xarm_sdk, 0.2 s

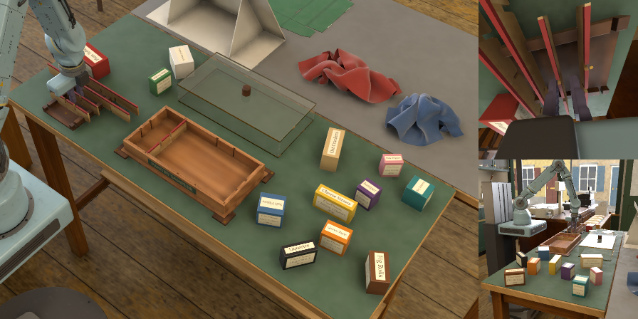R 461 161 39, -1 0 -100, -100 1 1, 16. Base. Camera -273 -897 1219, 53 37 -76, 60 -80 3
arm.set_servo_cartesian([460.7, 161.3, 39.2, 179.6, -0.1, -90.7])
arm.set_gripper_position(189)
base.move(0.0, 0.0, 0.0)

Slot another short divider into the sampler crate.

arm.set_servo_cartesian([459.5, 160.5, 34.2, 179.7, -0.1, -90.7])
